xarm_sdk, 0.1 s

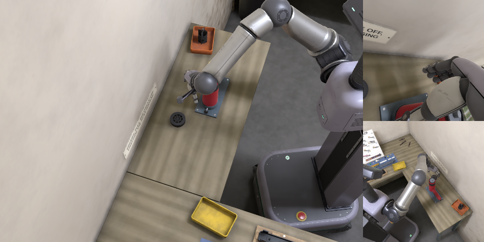R 541 -149 168, 0 0 -100, 23 -97 0, 81, tips 13 -9 104, 18 87 105, 4 88 105, -10 88 102. Camera 627 664 1480, -3 -47 -88, -99 11 -3
arm.set_servo_cartesian([541.1, -148.8, 167.6, -179.9, 0.1, 13.5])
arm.set_gripper_position(850)
arm.move_thumb(12.7, -9.1, 103.6)
arm.move_index(17.6, 87.1, 104.9)
arm.move_middle(3.7, 87.8, 104.9)
arm.move_ring(-10.2, 88.2, 102.4)

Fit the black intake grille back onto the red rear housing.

arm.set_servo_cartesian([557.1, -140.7, 136.0, -179.8, 0.1, 25.3])
arm.move_thumb(13.0, -9.3, 103.6)
arm.move_index(17.6, 88.5, 104.7)
arm.move_middle(3.9, 88.0, 105.3)
arm.move_ring(-10.1, 88.2, 102.5)
